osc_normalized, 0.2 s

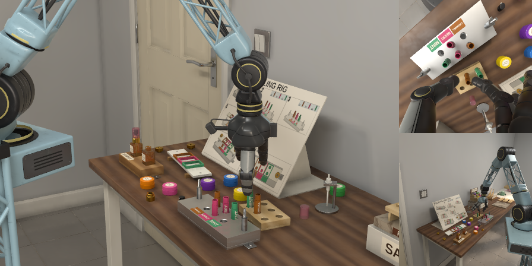R 416 -466 906, 6 3 -100, 87 49 7, 27, tips 0 -26 175, 30 124 157, 0 24 178, -30 117 164. Base. Camera -731 -1222 1452, 75 59 -30, 62 -79 0

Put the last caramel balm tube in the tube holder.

[0.086, -0.058, -0.025, 0.003, -0.009, -0.168, 0.64, 0.000, 0.000, 0.000, 0.000, 0.000, 0.000, 0.000, 0.000, 0.000, 0.000, 0.010, -0.005, 0.000, 0.000, 0.000]
